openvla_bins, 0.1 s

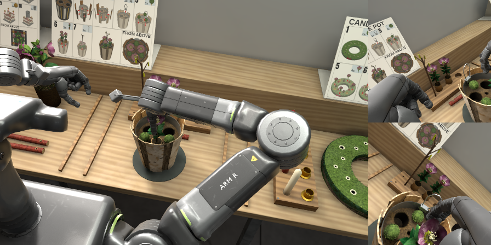R -86 -3 932, -6 68 73, 7 -72 69, 65, tips 15 7 124, 24 87 126, 6 87 126, -10 40 66, -22 39 59. L -299 -75 897, 34 67 66, -45 73 -51, 22, tips 15 -21 124, 15 -72 125, 6 -43 74, -10 -41 66, -21 -39 59. Base. Camera 1796, 6 -68 -73

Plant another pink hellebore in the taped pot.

128 124 124 128 128 128 174 128 128 128 128 128 128 128 128 128 128 128 128 128 128 128 128 128 128 128 128 128 58 128 128 128 128 128 128 128 128 128 128 128 128 128 128 128 128 128 128
